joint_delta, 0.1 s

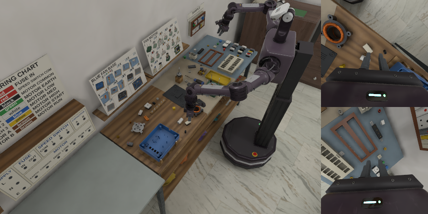R joints 130 74 -129 98 -75 -5 65, 513 -472 238, 30 -16 -94, 66 -68 32, 22. L joints 108 64 -128 79 -69 11 -60, 491 473 115, 1 0 -100, -25 97 0, 24. Torso joints 761. Base. Camera 217 1475 1440, 29 -59 -76, -92 -38 -6

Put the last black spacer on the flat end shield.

R499501499500502499500500 L429489536393511522420500 T501 B500500500
